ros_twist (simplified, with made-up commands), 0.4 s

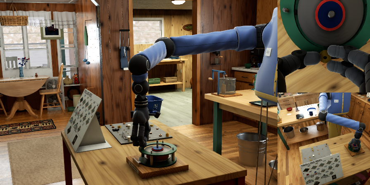R 820 67 934, -2 -3 -100, 49 87 -3, 10, tips 0 -17 158, 15 16 160, -15 16 159. Base. Camera 1013 1394 1396, -13 -98 -17, -99 14 -3

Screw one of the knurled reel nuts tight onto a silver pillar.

twist: {linear: {x: -0.002, y: 0.005, z: -0.001}, angular: {x: 0.00, y: 0.02, z: -1.82}}
gripper: {position: 0.000}
thumb: {thumb_x: 0.000, thumb_y: 0.000, thumb_z: 0.000}
index: {index_x: 0.000, index_y: 0.000, index_z: 0.000}
middle: {middle_x: 0.000, middle_y: 0.000, middle_z: 0.000}
cmd_vel: {linear: {x: 0.000, y: 0.000}, angular: {z: 0.000}}
